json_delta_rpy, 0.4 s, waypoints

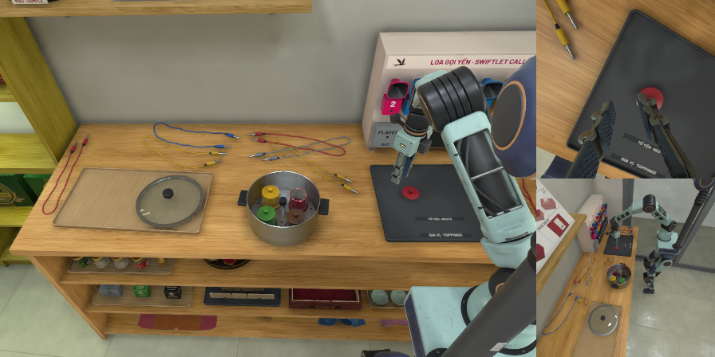R 537 78 110, 1 0 -100, 70 -72 0, 34. Base. Camera -319 443 1006, 68 4 -73, 3 -100 -3

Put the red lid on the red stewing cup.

{"arm": {"position": {"x": 5.7, "y": -53.8, "z": -18.0}, "rotation": {"roll": -0.5, "pitch": -0.2, "yaw": -2.6}}, "base": {"forward": 0.0, "left": -0.3, "turn_left": 0.0}}
